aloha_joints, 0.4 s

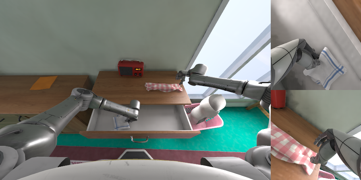R joints 53 67 -77 91 48 -36 58, 721 -398 941, 0 5 -100, 100 3 0, 50, tips 13 18 134, 25 84 135, 7 84 135, -11 85 131. L joints 56 21 -102 93 55 -71 9, 434 71 726, -6 71 -70, -2 70 71, 0, tips 17 -40 134, 26 -53 136, 9 -54 135, -11 -51 132. Torso joints 831. Base. Head 0 50. Camera 133 -3 1529, 63 0 -77, 0 -100 0
[0.971, 0.366, -1.780, 1.624, 0.965, -1.234, 0.153, 0.00, 0.017, -0.040, 0.134, 0.026, -0.053, 0.136, 0.009, -0.054, 0.135, -0.011, -0.051, 0.132, 0.927, 1.169, -1.339, 1.590, 0.829, -0.620, 1.008, 0.48, 0.013, 0.018, 0.134, 0.025, 0.084, 0.135, 0.007, 0.084, 0.135, -0.011, 0.085, 0.131, 0.831, 0.000, 0.000, 0.000, 0.000, 0.880]

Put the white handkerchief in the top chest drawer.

[0.970, 0.341, -1.776, 1.600, 0.966, -1.233, 0.151, 0.00, 0.022, -0.080, 0.113, 0.018, -0.030, 0.123, 0.005, -0.041, 0.128, -0.011, -0.051, 0.131, 0.928, 1.169, -1.339, 1.589, 0.830, -0.620, 1.007, 0.48, 0.013, 0.018, 0.134, 0.025, 0.083, 0.136, 0.006, 0.083, 0.135, -0.011, 0.084, 0.132, 0.831, 0.000, 0.000, 0.000, 0.001, 0.879]
